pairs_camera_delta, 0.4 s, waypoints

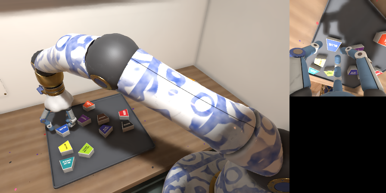R -292 96 712, -2 77 63, 87 -30 39, 39, tips 0 -53 147, 13 8 146, -13 8 146. Base. Camera 1385, 3 -78 -63

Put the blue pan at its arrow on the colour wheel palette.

position x=+1 y=+19 z=+17 rotation rx=+0.0 ry=+0.0 rz=+0.2 grip=-1 thumb thumb_x=+0 thumb_y=+0 thumb_z=+0 index index_x=+0 index_y=+0 index_z=+0 middle middle_x=+0 middle_y=+0 middle_z=+0 | base forward=+0 left=+0 turn_left=+0.0
